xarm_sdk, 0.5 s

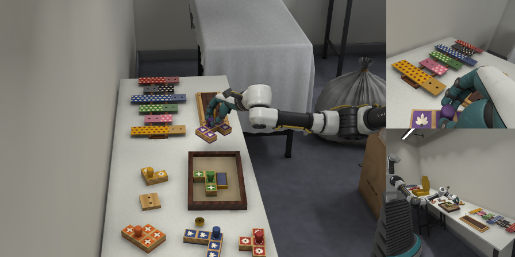R 529 -628 126, 48 -12 -87, 19 -95 24, 15, tips 15 31 124, 23 61 125, 7 61 125, -11 42 56, -22 42 51. Base. Camera 836 898 1034, -13 -84 -52, -99 16 -1
arm.set_servo_cartesian([529.3, -628.4, 126.1, 164.8, -26.0, 18.2])
arm.set_gripper_position(129)
arm.move_thumb(14.7, 31.3, 123.9)
arm.move_index(23.4, 60.6, 124.8)
arm.move_middle(6.6, 61.2, 124.8)
arm.move_ring(-10.5, 42.1, 56.1)
arm.move_little(-21.9, 41.6, 50.9)
base.move(0.0, 0.0, 0.0)

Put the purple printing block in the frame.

arm.set_servo_cartesian([554.5, -585.4, 126.6, 164.8, -25.8, 39.8])
arm.set_gripper_position(5)
arm.move_thumb(15.8, 43.4, 120.5)
arm.move_index(22.5, 55.6, 123.4)
arm.move_middle(6.2, 54.9, 122.5)
arm.move_ring(-10.3, 42.2, 56.1)
arm.move_little(-21.5, 41.5, 51.1)
